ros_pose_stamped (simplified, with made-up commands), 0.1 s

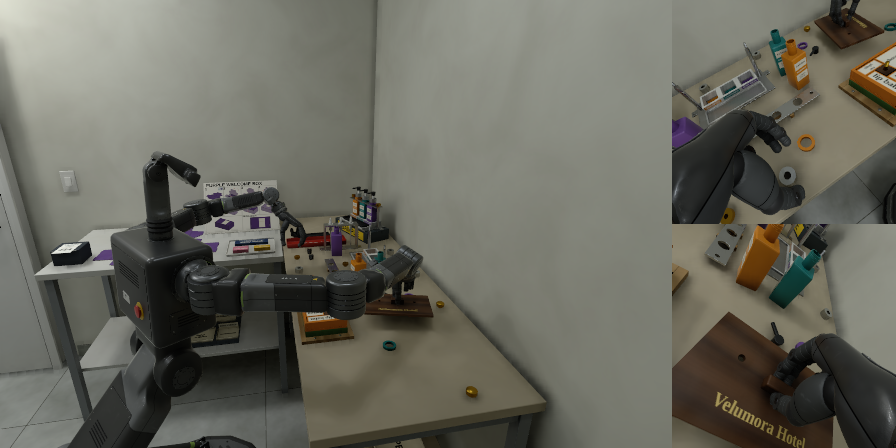R 612 -382 72, 0 0 -100, 79 61 0, 10, tips 15 35 124, 23 60 125, 8 60 125, -10 40 59, -21 40 53. L 587 142 144, -29 -18 -94, -68 73 7, 50, tips 15 -14 125, 24 -79 125, 6 -79 125, -10 -40 66, -21 -39 60. Base. Camera -337 -991 719, 69 65 -32, 69 -73 0
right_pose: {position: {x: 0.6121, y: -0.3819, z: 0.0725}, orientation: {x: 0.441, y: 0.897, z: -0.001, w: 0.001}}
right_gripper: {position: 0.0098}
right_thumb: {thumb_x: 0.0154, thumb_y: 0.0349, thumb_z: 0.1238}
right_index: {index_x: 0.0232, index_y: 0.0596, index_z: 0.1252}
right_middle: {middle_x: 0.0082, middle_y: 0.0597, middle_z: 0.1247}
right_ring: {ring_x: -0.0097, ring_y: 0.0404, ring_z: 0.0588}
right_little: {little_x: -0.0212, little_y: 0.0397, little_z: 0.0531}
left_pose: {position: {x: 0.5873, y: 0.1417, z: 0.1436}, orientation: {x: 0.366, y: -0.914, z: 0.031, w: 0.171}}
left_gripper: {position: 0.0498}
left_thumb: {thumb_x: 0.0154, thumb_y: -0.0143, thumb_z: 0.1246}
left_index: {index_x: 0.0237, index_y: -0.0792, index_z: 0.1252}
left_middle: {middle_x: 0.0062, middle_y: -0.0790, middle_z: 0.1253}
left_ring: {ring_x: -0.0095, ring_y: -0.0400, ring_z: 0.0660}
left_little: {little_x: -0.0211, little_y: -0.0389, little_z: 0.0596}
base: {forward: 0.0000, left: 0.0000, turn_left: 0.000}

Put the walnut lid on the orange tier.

right_pose: {position: {x: 0.5930, y: -0.3624, z: 0.0910}, orientation: {x: 0.510, y: 0.860, z: -0.001, w: 0.001}}
right_gripper: {position: 0.0000}
right_thumb: {thumb_x: 0.0193, thumb_y: 0.0674, thumb_z: 0.1077}
right_index: {index_x: 0.0205, index_y: 0.0427, index_z: 0.1183}
right_middle: {middle_x: 0.0056, middle_y: 0.0438, middle_z: 0.1167}
right_ring: {ring_x: -0.0098, ring_y: 0.0414, ring_z: 0.0565}
right_little: {little_x: -0.0211, little_y: 0.0406, little_z: 0.0518}
left_pose: {position: {x: 0.5874, y: 0.1417, z: 0.1435}, orientation: {x: 0.367, y: -0.914, z: 0.030, w: 0.171}}
left_gripper: {position: 0.0495}
left_thumb: {thumb_x: 0.0152, thumb_y: -0.0141, thumb_z: 0.1246}
left_index: {index_x: 0.0236, index_y: -0.0793, index_z: 0.1251}
left_middle: {middle_x: 0.0062, middle_y: -0.0789, middle_z: 0.1253}
left_ring: {ring_x: -0.0096, ring_y: -0.0400, ring_z: 0.0653}
left_little: {little_x: -0.0209, little_y: -0.0389, little_z: 0.0596}
base: {forward: 0.0000, left: -0.0001, turn_left: 0.000}
